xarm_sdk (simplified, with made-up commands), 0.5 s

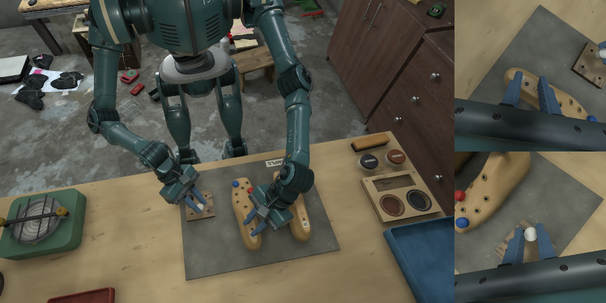R 557 -85 883, 48 39 -78, 75 -66 12, 20. L 659 47 900, 20 -54 -82, -94 -34 -1, 26. Base. Camera 833 -33 1599, -52 8 -85, 22 97 -4
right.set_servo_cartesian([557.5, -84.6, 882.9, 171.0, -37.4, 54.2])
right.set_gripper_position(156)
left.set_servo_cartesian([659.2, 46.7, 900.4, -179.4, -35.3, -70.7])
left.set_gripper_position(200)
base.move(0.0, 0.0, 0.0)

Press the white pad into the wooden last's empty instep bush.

right.set_servo_cartesian([559.1, -26.0, 894.4, 155.3, -37.9, 79.3])
right.set_gripper_position(1)
left.set_servo_cartesian([658.8, 47.2, 891.4, -179.4, -34.6, -70.7])
left.set_gripper_position(199)
base.move(0.0, -0.2, 0.0)
